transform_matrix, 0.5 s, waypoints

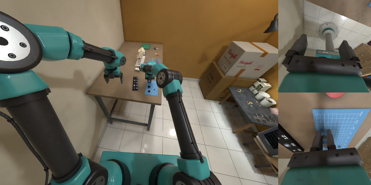R 806 -65 35, -1 0 -100, 5 -100 0, 15. L 550 206 257, 0 0 -100, 0 -100 0, 94. Camera 49 4 699, 67 3 -74, 5 -100 0
right matrix: 0.999 0.053 -0.008 0.806 0.053 -0.999 0.000 -0.065 -0.008 0.000 -1.000 0.035; gripper: 0.015
left matrix: 1.000 0.000 0.000 0.550 0.000 -1.000 -0.001 0.206 0.000 0.001 -1.000 0.257; gripper: 0.094

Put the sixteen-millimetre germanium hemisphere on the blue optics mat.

right matrix: 0.999 0.052 -0.005 0.809 0.052 -0.999 -0.003 -0.071 -0.005 0.003 -1.000 0.018; gripper: 0.013
